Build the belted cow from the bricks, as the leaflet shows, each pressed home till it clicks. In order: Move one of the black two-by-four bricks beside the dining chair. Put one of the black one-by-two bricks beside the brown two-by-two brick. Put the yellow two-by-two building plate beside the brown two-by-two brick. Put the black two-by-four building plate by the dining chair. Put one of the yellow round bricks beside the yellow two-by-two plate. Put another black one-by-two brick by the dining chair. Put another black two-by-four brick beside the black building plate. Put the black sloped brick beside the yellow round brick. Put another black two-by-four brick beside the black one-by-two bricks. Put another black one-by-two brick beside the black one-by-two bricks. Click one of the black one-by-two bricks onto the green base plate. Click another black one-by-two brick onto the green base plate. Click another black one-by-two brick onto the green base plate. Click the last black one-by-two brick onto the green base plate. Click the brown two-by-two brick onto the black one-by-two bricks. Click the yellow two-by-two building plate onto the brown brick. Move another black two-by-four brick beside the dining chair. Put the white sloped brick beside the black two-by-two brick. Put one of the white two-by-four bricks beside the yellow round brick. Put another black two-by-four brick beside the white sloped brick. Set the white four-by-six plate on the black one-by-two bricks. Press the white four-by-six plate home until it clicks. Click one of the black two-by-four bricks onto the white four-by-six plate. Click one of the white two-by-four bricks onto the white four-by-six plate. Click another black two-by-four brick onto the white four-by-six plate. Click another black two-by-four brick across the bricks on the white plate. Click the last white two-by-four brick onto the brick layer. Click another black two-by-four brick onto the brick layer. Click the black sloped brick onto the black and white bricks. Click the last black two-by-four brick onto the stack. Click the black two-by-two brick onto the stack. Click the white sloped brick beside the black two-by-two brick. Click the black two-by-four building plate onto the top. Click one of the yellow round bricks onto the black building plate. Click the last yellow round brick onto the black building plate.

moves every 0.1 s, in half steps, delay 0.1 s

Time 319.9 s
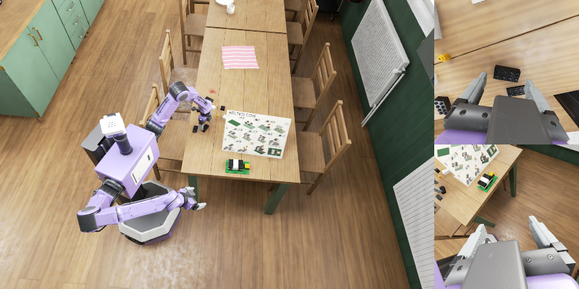C557 R488839383551576540562500422094e380793336 L490912552500600500448500415083e456789516

L502526499500502500495
L500536500
L500538500
L498538501
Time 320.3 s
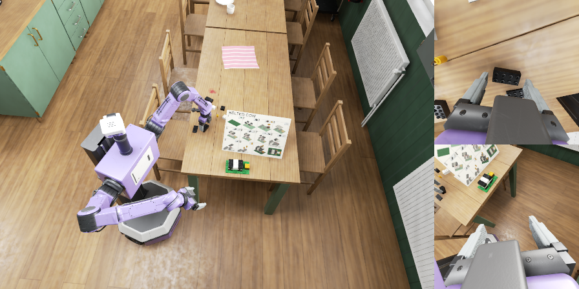C557 R488839383551576540562500422094e380793336 L490916552500600500447500415078e457791518

L500536500
L500526500
hold
hold
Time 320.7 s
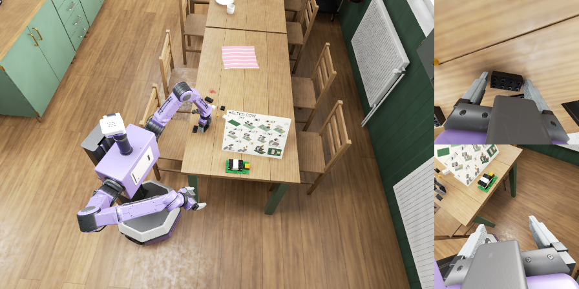C557 R488839383551576540562500422094e380793336 L490921552500600500447500415078e460794521

hold
hold
L500500500500500500460
L500500500500500500460
L500500500500500500460
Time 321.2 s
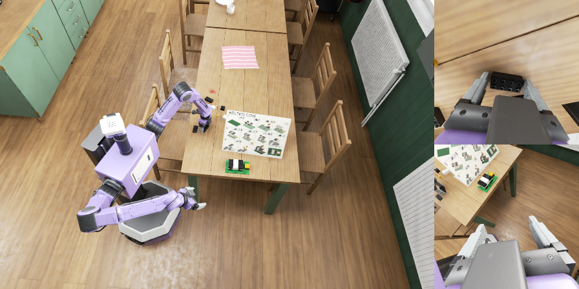C557 R488839383551576540562500422094e380793336 L490921552500600500447500415063e460794521

L500500500500500500490
L500484497500500500490
L501456494500500500490
L507432472500496500500
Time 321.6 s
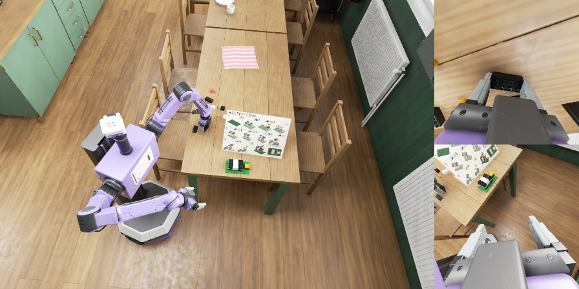C557 R488839383551576540562500422094e380793336 L490920552500600500447500415062e460794521

L515422436500490500500
L525428399500484500500
L531442375500480500500
L536454361498478501500e482476386
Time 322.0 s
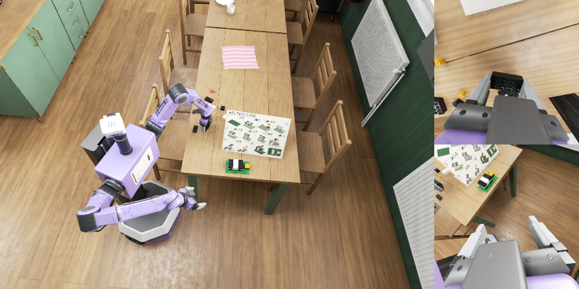C557 R488839383551576540562500422094e380793336 L493909542500600501451501413062e455788511

L538460357498476501500e482484386
L545466357497476500500e485494389
L554468358497476500500e488502397
L566474361497476500500e495512406
